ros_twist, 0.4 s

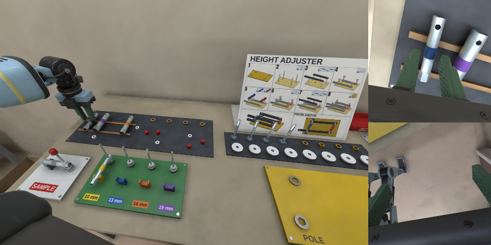R 322 -500 1098, 0 0 -100, 0 -100 0, 110. L 526 555 847, 1 0 -100, 28 -96 0, 27. Base. Head 18 43. Camera 217 26 1240, 70 23 -68, 31 -95 0

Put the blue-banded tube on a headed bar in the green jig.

right_twist: {linear: {x: 0.000, y: 0.000, z: 0.000}, angular: {x: 0.00, y: 0.00, z: 0.00}}
right_gripper: {position: 0.110}
left_twist: {linear: {x: 0.000, y: 0.000, z: -0.050}, angular: {x: 0.00, y: 0.00, z: 0.00}}
left_gripper: {position: 0.027}
cmd_vel: {linear: {x: 0.000, y: 0.000}, angular: {z: 0.000}}
head: {pan: 0.00, tilt: 0.00}
